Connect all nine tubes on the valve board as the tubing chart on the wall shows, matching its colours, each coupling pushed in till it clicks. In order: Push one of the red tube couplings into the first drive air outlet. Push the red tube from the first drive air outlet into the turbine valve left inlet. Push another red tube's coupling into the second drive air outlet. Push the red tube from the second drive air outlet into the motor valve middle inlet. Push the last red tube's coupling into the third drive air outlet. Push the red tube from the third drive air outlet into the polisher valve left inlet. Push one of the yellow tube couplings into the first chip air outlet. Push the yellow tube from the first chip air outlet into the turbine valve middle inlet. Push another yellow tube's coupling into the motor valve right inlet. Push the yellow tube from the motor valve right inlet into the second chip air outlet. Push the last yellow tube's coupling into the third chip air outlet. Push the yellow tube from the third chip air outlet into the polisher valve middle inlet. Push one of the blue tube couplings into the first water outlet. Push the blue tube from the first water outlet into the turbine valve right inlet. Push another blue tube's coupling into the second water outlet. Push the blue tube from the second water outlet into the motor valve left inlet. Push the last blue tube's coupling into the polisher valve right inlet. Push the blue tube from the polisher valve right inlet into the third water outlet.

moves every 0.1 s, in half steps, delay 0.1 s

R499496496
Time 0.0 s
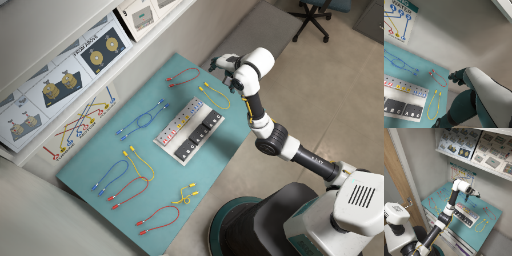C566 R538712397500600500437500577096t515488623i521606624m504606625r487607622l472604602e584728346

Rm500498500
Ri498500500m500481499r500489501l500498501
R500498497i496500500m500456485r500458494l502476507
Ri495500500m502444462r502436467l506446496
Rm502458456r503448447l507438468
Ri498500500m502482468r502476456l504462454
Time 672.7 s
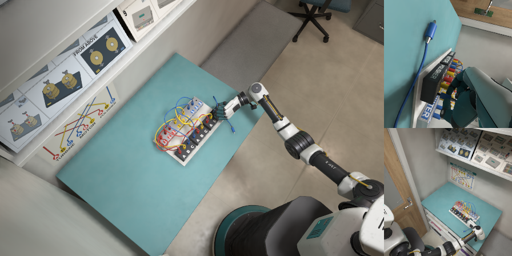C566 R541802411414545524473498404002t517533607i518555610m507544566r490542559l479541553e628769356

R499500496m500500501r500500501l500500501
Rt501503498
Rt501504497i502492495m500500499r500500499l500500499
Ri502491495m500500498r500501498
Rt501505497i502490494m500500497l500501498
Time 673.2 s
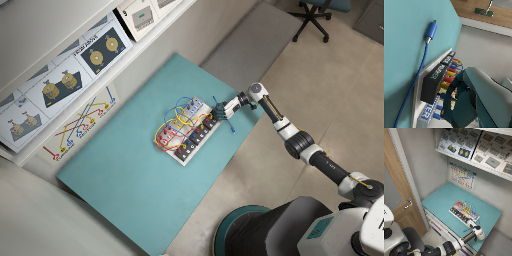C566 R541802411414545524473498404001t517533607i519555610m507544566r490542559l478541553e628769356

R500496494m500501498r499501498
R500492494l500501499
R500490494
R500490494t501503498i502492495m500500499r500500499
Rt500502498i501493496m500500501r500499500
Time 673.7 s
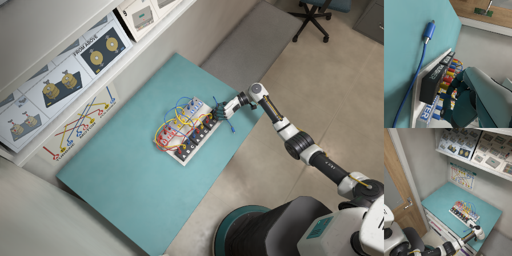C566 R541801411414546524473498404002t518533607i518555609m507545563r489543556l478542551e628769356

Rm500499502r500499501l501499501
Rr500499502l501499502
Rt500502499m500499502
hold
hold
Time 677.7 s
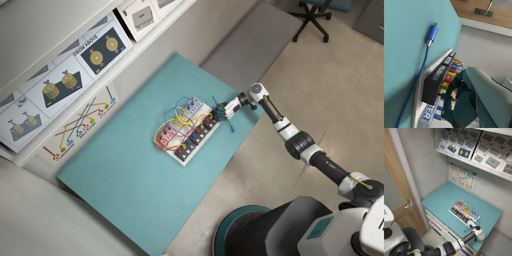C566 R542802411414546523473498404001t516534607i519555610m507544564r490543558l479542552e628769356

R499506498
R501512502
R503516500
R504520502
R505522503
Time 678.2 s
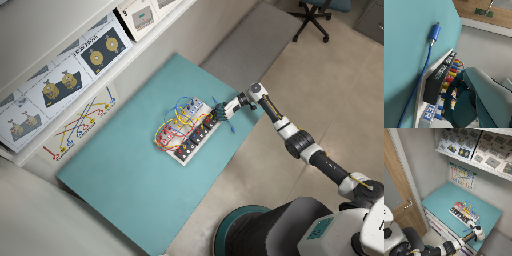C566 R541803411414545523473498404001t516535606i519556610m507545563r490542556l478542551e627767357

R505522503
R507522502
R507522502
R503522503
R501520502
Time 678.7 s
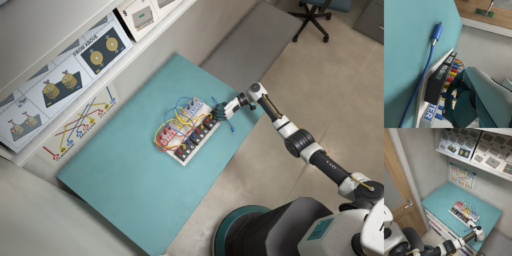C566 R541804411413544523473498404000t515536606i518557610m507545563r490542556l478542551e626765358

R503520500
hold
hold
hold
R506518498
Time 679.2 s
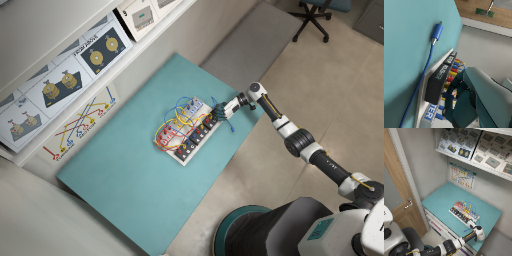C566 R541804411414545523473498404000t515536605i518557609m507545563r490542556l478542551e626764358

hold
R507518496
hold
R507520496
hold
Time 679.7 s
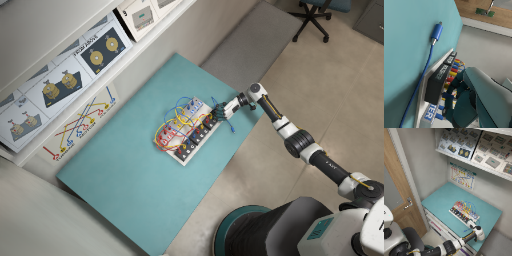C566 R541804411414545524473498404000t515536606i518557609m507545563r490542556l478542551e627766357

hold
hold
hold
hold
R506518498
R504516499
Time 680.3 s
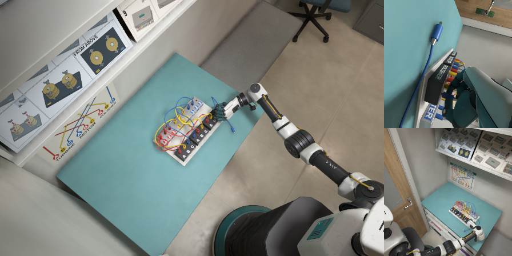C566 R541804411414544524473498404000t515536606i518557609m507545563r490542556l478542551e627766357

hold
R503516500
R503518500
R500518500
R503520500
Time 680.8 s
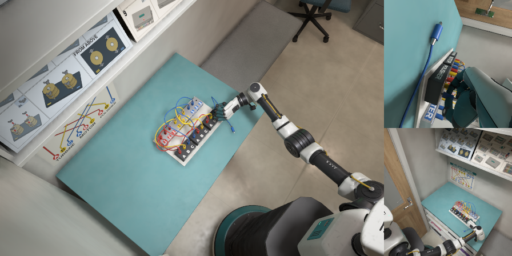C566 R541804411414545523473498404000t515536605i518557609m507545563r490542556l478542551e626765358

hold
R504520499
hold
hold
hold
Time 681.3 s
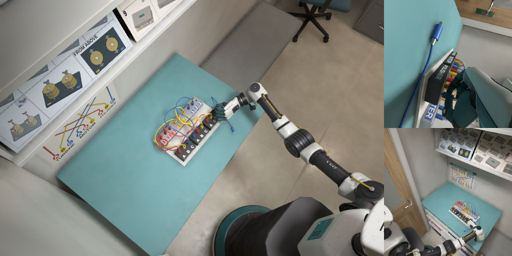C566 R541804411414545524473498404000t515536605i518557609m507545563r490542556l478542551e626765358

R503514497
R503510495
R502508493
R502508490
R503510492
R503514492
